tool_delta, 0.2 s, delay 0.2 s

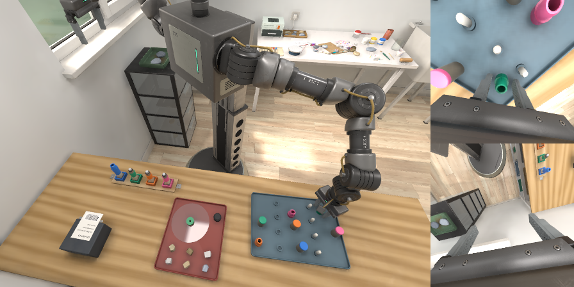R -467 295 784, -6 100 7, -23 5 -97, 110. L 438 825 297, 0 100 0, -35 0 94, 43. Base. Camera 1646, -1 78 63, 100 2 0

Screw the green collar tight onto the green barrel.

R500500500 L500500500500500500460 B500500500
